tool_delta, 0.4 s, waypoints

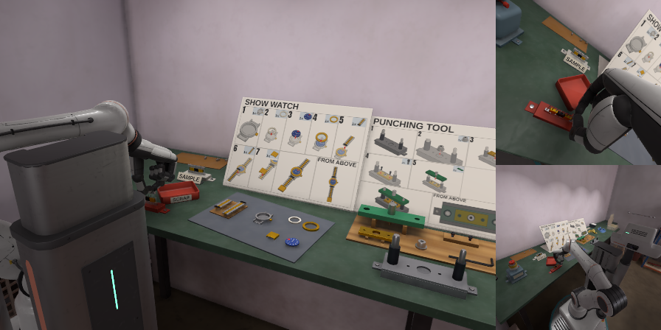R -282 479 1030, 1 100 1, 55 -1 84, 0, tips 24 55 155, 26 77 157, 9 64 89, -15 61 79, -31 60 72. Base. Camera 539, 0 35 93, 100 0 0

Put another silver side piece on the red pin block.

R500502502500500499500t501507497i501494497m500500500r500500500l501500500 B500500500
